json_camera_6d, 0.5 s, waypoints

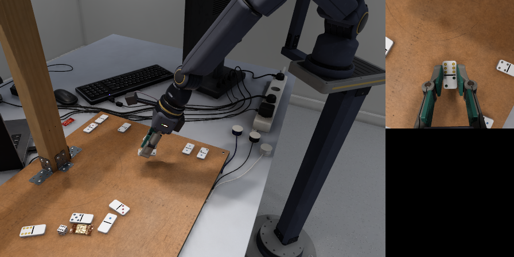R -121 51 749, -49 72 49, -6 -59 81, 23. Camera 554, 7 -81 -59
{"arm": {"position": [-0.121, 0.051, 0.749], "rotation": [-0.871, -0.362, -0.333, -0.063, -0.588, 0.806], "gripper": 0.023}}

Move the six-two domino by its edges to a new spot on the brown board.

{"arm": {"position": [-0.208, 0.024, 0.799], "rotation": [-0.869, -0.364, -0.337, -0.065, -0.590, 0.805], "gripper": 0.000}}
